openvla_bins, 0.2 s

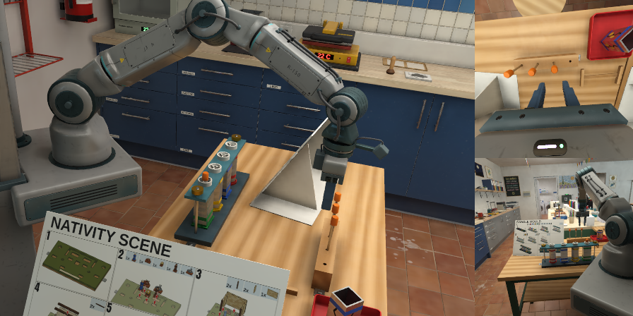R 204 94 1020, -8 89 45, -27 41 -87, 34. Base. Camera 714, 8 -89 -45

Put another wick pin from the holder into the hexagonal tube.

139 132 124 128 128 128 80 128 128 128
